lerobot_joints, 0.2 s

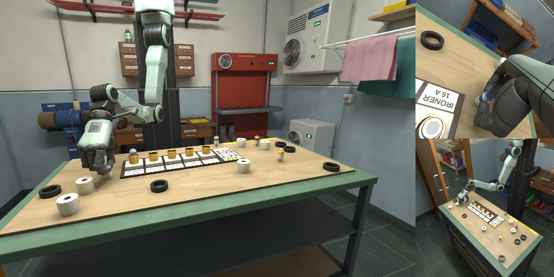R joints 31 14 101 10 -80 -16, 601 -244 38, 0 0 -100, 97 -23 0, 7, tips 23 36 128, 24 73 130, 8 53 86, -13 49 76. Torso joints 685. Base. Camera 1236 -121 300, -91 31 -27, 32 95 -2
{"j1.pos": 30.6, "j2.pos": 14.2, "j3.pos": 101.3, "j4.pos": 10.4, "j5.pos": -79.9, "j6.pos": -15.5, "grip.pos": 6, "thumb_x.pos": 22.7, "thumb_y.pos": 36.3, "thumb_z.pos": 127.9, "index_x.pos": 24.1, "index_y.pos": 72.8, "index_z.pos": 129.8, "middle_x.pos": 7.9, "middle_y.pos": 52.6, "middle_z.pos": 86.0, "ring_x.pos": -13.4, "ring_y.pos": 48.5, "ring_z.pos": 76.4, "t1.pos": 685.0, "forward.pos": 0.0, "left.pos": 0.0, "turn_left.pos": 0.0}

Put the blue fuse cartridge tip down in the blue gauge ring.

{"j1.pos": 30.3, "j2.pos": 14.8, "j3.pos": 103.6, "j4.pos": 10.2, "j5.pos": -82.7, "j6.pos": -14.8, "grip.pos": 0, "thumb_x.pos": 23.4, "thumb_y.pos": 40.7, "thumb_z.pos": 126.1, "index_x.pos": 24.9, "index_y.pos": 67.0, "index_z.pos": 128.3, "middle_x.pos": 7.9, "middle_y.pos": 52.6, "middle_z.pos": 82.0, "ring_x.pos": -13.5, "ring_y.pos": 48.5, "ring_z.pos": 74.2, "t1.pos": 685.1, "forward.pos": -0.1, "left.pos": 0.0, "turn_left.pos": 0.0}
